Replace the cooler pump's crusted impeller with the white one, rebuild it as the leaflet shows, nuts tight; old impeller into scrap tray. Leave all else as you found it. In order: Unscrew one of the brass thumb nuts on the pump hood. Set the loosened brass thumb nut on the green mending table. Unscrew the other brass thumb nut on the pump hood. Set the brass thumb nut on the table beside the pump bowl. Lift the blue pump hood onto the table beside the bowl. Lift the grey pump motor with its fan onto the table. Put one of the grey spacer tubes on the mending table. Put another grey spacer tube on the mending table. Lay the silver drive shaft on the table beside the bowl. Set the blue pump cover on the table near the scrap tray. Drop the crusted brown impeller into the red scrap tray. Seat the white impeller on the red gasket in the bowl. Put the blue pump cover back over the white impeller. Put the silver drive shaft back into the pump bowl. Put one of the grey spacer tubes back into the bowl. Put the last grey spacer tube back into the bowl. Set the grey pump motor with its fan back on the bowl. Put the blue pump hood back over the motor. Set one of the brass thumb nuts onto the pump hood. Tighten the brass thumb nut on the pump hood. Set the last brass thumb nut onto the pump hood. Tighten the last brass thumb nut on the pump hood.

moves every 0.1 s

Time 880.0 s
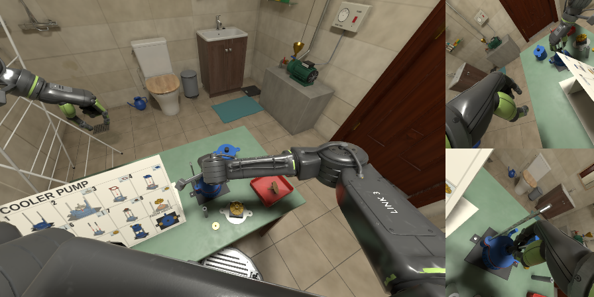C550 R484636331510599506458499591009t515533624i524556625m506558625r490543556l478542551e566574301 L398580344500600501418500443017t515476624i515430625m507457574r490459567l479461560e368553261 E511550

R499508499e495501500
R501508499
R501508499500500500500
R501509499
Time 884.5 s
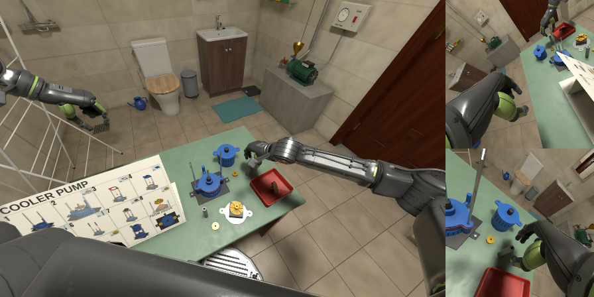C550 R530636347498600505458494591037t515520624i524573625m507573625r490540566l479539560e605574282 L398580344500600501418500443017t515476624i515430625m507457574r490459567l479461560e368554261 E511550

R500502499
hold
hold
R499505500t500505500i500495500m500495500
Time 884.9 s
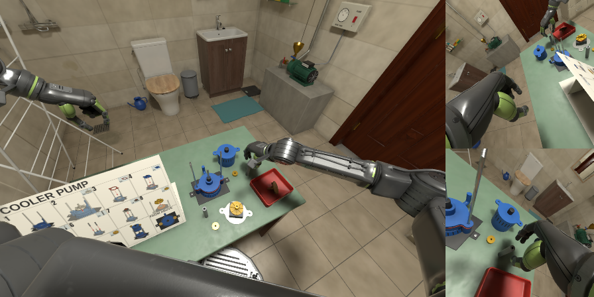C550 R530636348498600506458494591037t515521624i524573625m507573625r490540566l479539560e605574282 L398580344500600501418500443017t515476624i515430625m507457574r490459567l479461560e368554261 E511550

R498512500
R499518499t500505500i500495500m500495500
R500518499t500504500i500495500m500495500
R500511499t500504500i500495500m500495500
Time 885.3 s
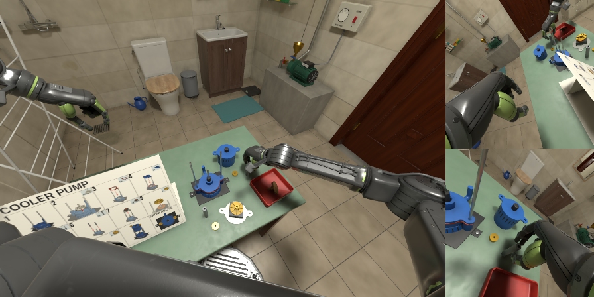C550 R529644348498600505458494591024t515527624i524566625m507566625r490540566l479539560e603578281 L398580344500600501418500443017t515476624i515430625m507457574r490459567l479461560e368554261 E511550

Rt500504500i500495500m500495500
R501499499t500504500i500495500m500495500
Rt500504500i500495500m500495500
Rt500504500i500495500m500495500
